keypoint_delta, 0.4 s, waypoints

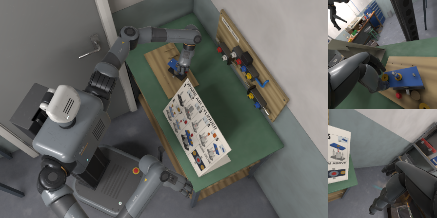R 3 1449 292, 0 100 0, 91 0 -41, 96, tips 17 -13 122, 29 106 123, 6 107 125, -18 107 121. L 44 1628 970, 1 100 1, 30 -1 95, 30, tips 17 -23 124, 26 -70 125, 6 -69 125, -13 -40 66. Camera 1745, -3 91 40, 100 4 0

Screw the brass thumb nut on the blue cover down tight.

R500500500 L498499502481500497520500502t500500500i500500500m500500500r500500500
